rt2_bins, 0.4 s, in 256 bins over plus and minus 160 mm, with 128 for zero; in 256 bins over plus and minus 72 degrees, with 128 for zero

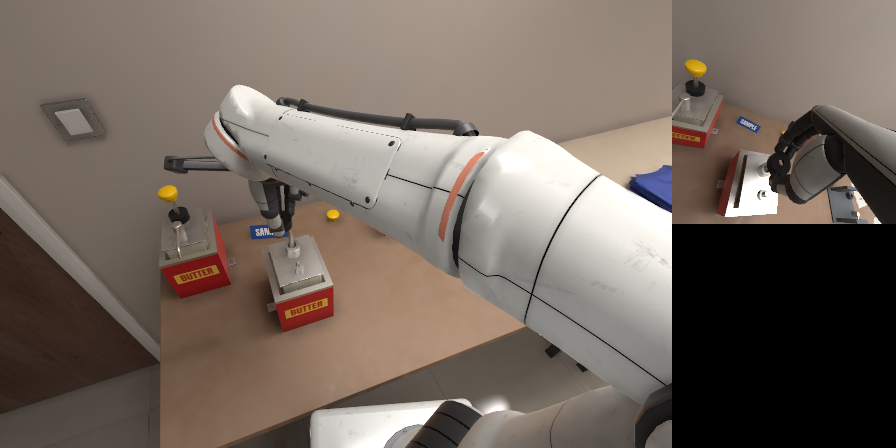R 476 226 1102, -3 0 -100, 99 -11 -3, 35, tips 20 34 176, 34 91 178, 9 91 178, -15 61 79, -31 60 72. Base. Head -4 47. Camera 20 151 1565, 68 -5 -73, -7 -100 0

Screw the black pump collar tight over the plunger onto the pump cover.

0 135 121 123 128 128 129 217 128 128 128 128 128 128 128 128 128 128 128 128 128 128 128 128 128 128 128 128
